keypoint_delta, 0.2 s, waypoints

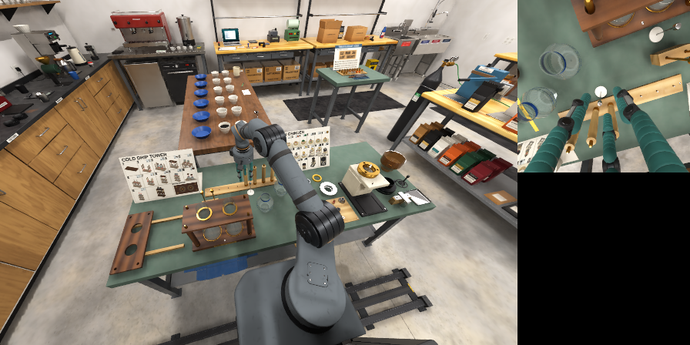R -74 724 642, 1 100 -1, -81 0 -59, 46. Base. Camera 952, 0 73 68, 100 0 0

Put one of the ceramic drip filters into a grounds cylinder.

R514530540499499503501500501 B500499500
